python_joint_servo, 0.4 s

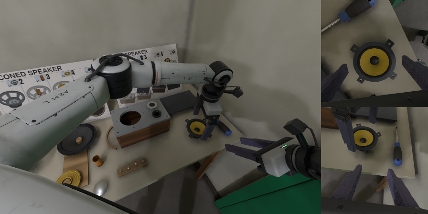R joints 12 46 -16 134 -128 78 6, 441 -172 115, 50 41 -76, 64 -77 1, 60. L joints 87 -1 -96 60 -90 83 -8, 521 -39 77, 1 0 -100, -94 -35 0, 128. Torso joints 366. Base. Head 18 46. Camera 146 25 536, 66 22 -72, 31 -95 0
right.servo_j([0.211, 0.805, -0.280, 2.337, -2.234, 1.370, 0.098])
right.gripper.move(0.060)
left.servo_j([1.515, -0.024, -1.676, 1.044, -1.570, 1.448, -0.145])
left.gripper.move(0.128)
torso.move(0.366)
base.move(0.000, 0.000, 0.000)
head.move(0.318, 0.801)

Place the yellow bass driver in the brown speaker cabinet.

left.servo_j([1.497, -0.024, -1.686, 1.039, -1.580, 1.431, -0.148])
head.move(0.317, 0.801)
